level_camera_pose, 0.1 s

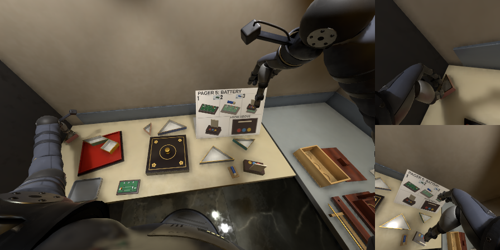R 210 231 332, 0 100 0, 19 0 98, 96, tips 15 -12 123, 21 106 124, 4 106 125, -13 107 122, -28 104 102. L -722 598 453, -13 99 10, 82 16 -54, 14, tips 15 -32 124, 24 -61 126, 6 -62 125, -10 -40 66, -21 -40 59. Base. Camera 678, 0 76 65, 100 0 0
R552558333500600500519500598096t500500500i500500500m500500500r500500500l500500500 L319649363487599510582516446014t500500500i500500500m500500500r500500500l500500500 B500500500

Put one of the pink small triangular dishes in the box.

R553558333 L318654364485599509584517449015
